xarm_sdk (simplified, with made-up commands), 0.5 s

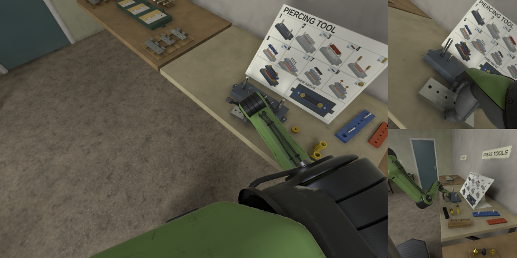R 440 -411 15, 0 0 -100, 52 -86 0, 42, tips 15 14 124, 23 71 125, 6 71 125, -10 40 61. Base. Camera 113 -25 658, 48 -19 -86, -37 -93 0
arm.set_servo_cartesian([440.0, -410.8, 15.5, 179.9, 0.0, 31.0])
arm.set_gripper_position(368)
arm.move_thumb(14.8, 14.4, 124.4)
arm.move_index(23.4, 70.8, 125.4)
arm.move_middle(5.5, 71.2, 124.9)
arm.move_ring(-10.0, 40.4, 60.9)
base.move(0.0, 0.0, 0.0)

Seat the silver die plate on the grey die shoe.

arm.set_servo_cartesian([440.2, -410.9, 24.4, 180.0, 0.0, 31.1])
arm.set_gripper_position(236)
arm.move_thumb(18.8, 55.0, 111.3)
arm.move_index(21.2, 48.8, 118.4)
arm.move_middle(5.0, 51.2, 116.9)
arm.move_ring(-10.0, 41.4, 56.5)
